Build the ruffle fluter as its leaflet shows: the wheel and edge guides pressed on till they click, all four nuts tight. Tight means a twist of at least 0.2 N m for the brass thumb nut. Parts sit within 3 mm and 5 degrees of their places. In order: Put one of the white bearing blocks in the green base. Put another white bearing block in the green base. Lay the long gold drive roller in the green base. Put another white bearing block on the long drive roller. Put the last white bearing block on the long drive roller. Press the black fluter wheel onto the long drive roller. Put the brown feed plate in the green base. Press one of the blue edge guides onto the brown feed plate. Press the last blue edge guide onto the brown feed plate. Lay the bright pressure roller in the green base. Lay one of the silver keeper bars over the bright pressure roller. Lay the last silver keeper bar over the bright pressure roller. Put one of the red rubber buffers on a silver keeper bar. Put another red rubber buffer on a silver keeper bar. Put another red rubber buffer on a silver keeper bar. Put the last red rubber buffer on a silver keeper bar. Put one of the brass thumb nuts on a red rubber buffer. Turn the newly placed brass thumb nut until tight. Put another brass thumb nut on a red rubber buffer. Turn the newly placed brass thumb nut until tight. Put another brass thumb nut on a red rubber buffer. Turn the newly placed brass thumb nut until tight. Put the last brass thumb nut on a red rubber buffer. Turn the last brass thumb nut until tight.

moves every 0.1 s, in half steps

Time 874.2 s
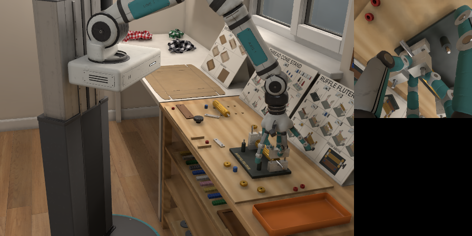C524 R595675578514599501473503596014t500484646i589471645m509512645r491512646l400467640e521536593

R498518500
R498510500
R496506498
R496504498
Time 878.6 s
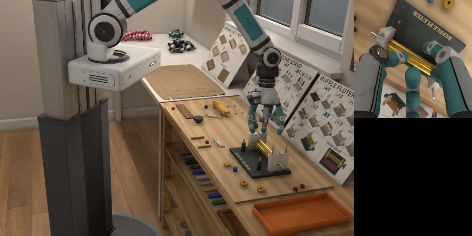C524 R583660598498598483516518597039t500475646i535489653m523531647r511485609l446482653e515523610

R451500579490552519500i495502498l505502499
R451498579490552521500i495502498l505502499
R453498579492552523500i495502498l505502499
R454500581496554522500i496501498l504501499
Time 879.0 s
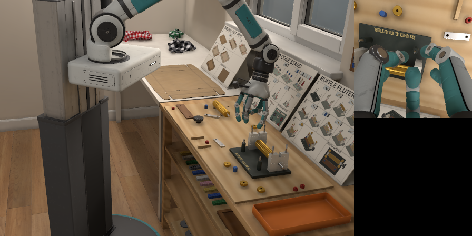C524 R573660615476595480548530583039t500475646i530491651m523531647r511485609l452484652e518527620

R451500579498554522500i497501498l504501499
R451500577500552522500i497501498l504501498
R453500577504552522500i497501498
R451500577506554523500i497501498l503501498
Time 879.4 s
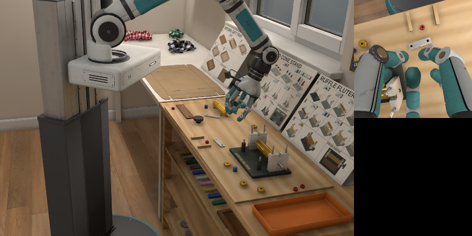C524 R562660633455589492570541558039t500475646i526492649m523531647r511485609l457486650e520531625

R453498577506554523500l504501498
R451500577508554521500l504501498
R451500577512554521500i499500499l504501498
R451500577514554519500l503501498
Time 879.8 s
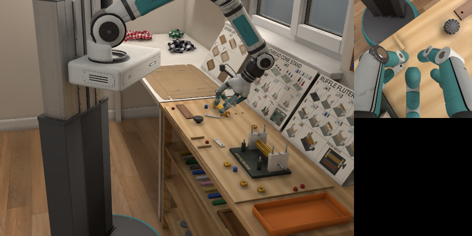C524 R551660651443580517581551530039t500475646i524492647m523531647r511485609l461487648e521533626

R451506575516554519500
R449516575518554516500
R449538575519554514500
R451558575519554512500
